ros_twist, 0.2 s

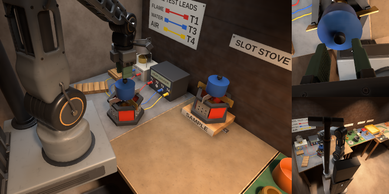R 312 175 1090, 0 0 -100, 12 -99 0, 35. Base. Camera 88 -449 1485, 36 70 -62, 90 -43 4

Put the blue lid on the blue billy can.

twist: {linear: {x: -0.025, y: -0.020, z: 0.168}, angular: {x: 0.01, y: 0.01, z: 0.01}}
gripper: {position: 0.075}
cmd_vel: {linear: {x: 0.000, y: 0.000}, angular: {z: 0.00}}
